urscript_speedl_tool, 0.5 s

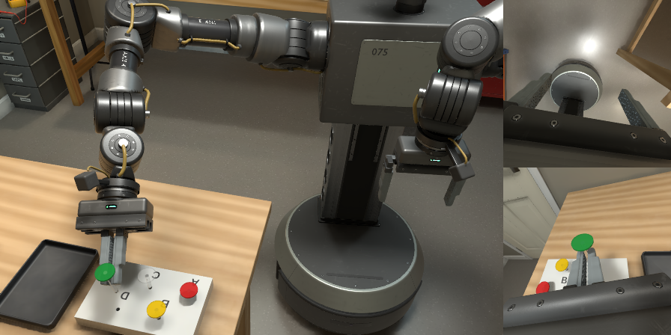R -219 553 379, 4 48 -88, -100 5 -1, 5. L 304 546 551, 0 100 0, -100 0 9, 110. Camera 654, 0 65 76, 100 0 0

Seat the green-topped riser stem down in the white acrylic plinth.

speedl(in_tool([-0.048, 0.009, 0.029, -0.01, 0.15, -0.08]), a=5) # right
rq_move(255) # right
speedl(in_tool([0.000, 0.000, 0.000, 0.00, 0.00, 0.00]), a=5) # left
rq_move(0) # left
